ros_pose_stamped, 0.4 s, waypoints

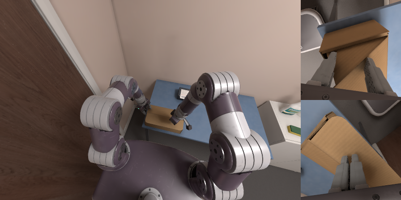R 368 -58 1033, 11 11 -99, -84 55 -3, 7. L 442 151 960, 7 -26 -96, 89 -41 17, 54. Base. Camera 12 18 1764, 55 14 -82, 24 -97 0
right_pose: {position: {x: 0.3680, y: -0.0585, z: 1.0328}, orientation: {x: -0.475, y: 0.876, z: 0.024, w: 0.076}}
right_gripper: {position: 0.0067}
left_pose: {position: {x: 0.4423, y: 0.1513, z: 0.9602}, orientation: {x: 0.840, y: 0.526, z: -0.040, w: 0.128}}
left_gripper: {position: 0.0543}
base: {forward: 0.0000, left: 0.0000, turn_left: 0.000}

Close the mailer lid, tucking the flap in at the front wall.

right_pose: {position: {x: 0.3512, y: -0.0231, z: 1.0274}, orientation: {x: -0.335, y: 0.939, z: 0.027, w: 0.077}}
right_gripper: {position: 0.0037}
left_pose: {position: {x: 0.4418, y: 0.1509, z: 0.9603}, orientation: {x: 0.838, y: 0.528, z: -0.041, w: 0.128}}
left_gripper: {position: 0.0540}
base: {forward: 0.0004, left: -0.0002, turn_left: 0.000}
